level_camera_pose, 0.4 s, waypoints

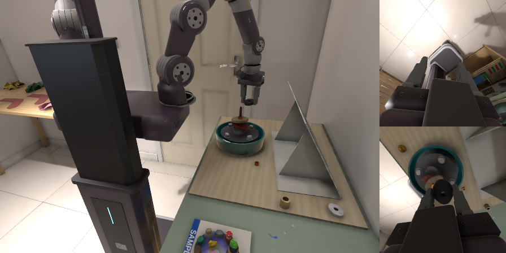R 234 342 851, 0 100 0, 84 0 -55, 43. L -519 361 1083, 0 100 0, 94 0 33, 66. Base. Camera 1367, -3 47 88, 100 6 0
R558586463500600500584500445043 L370590521500600500594500533066 B500500500

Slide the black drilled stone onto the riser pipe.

R551588463500600500584500445032
